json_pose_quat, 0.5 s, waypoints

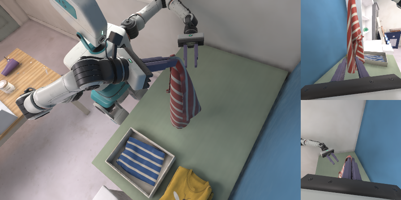R 532 -24 576, 33 80 -50, 93 -38 0, 2. L 477 191 303, 48 -85 -21, -87 -49 0, 36. Base. Camera 770 -321 1004, -43 30 -85, 80 57 -20
{"right": {"position": [0.532, -0.024, 0.576], "rotation": [0.280, -0.718, -0.482, -0.416], "gripper": 0.002}, "left": {"position": [0.477, 0.191, 0.303], "rotation": [0.316, 0.671, -0.391, 0.545], "gripper": 0.036}, "base": [0.000, 0.000, 0.000]}

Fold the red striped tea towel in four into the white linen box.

{"right": {"position": [0.532, -0.025, 0.576], "gripper": 0.000}, "left": {"position": [0.476, 0.192, 0.302]}}
